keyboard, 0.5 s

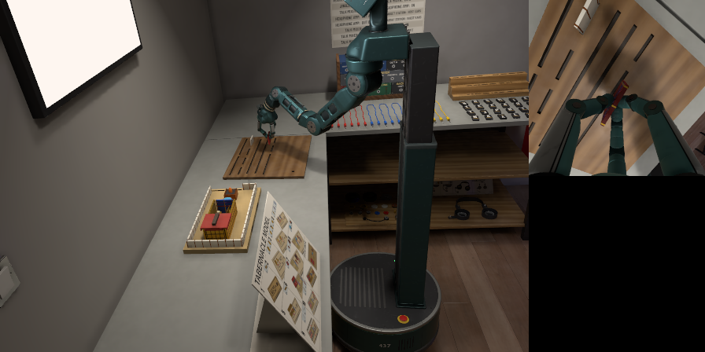R -75 896 2027, 0 98 18, 100 1 -9, 4, tips 0 -14 153, 7 4 151, -7 4 151. Base. Camera 992, -6 48 87, 99 11 0

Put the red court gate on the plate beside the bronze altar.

> a57 r20 s92 k1 q25 j2 x4
